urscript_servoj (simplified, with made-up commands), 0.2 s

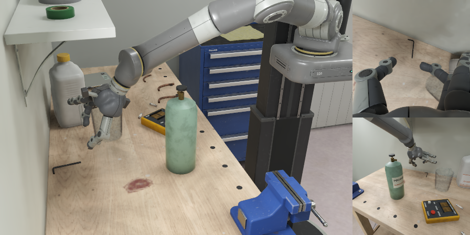R joints 46 69 -55 87 78 30 16, 119 -763 143, -12 -56 -82, -92 -24 31, 58, tips 0 -51 175, 30 122 160, 0 31 160, -30 122 160. Torso joints 938. Camera 1198 -700 737, -87 18 -46, 20 98 0
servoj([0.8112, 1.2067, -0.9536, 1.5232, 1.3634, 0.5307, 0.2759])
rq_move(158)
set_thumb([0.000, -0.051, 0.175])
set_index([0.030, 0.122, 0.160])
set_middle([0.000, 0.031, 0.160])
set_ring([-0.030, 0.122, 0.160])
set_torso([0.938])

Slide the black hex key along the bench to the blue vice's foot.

servoj([0.9013, 1.3436, -0.9847, 1.3024, 1.2086, 0.7020, 0.5109])
rq_move(192)
set_thumb([0.000, -0.039, 0.160])
set_index([0.030, 0.125, 0.157])
set_middle([0.000, 0.019, 0.159])
set_ring([-0.030, 0.125, 0.157])
set_torso([0.940])
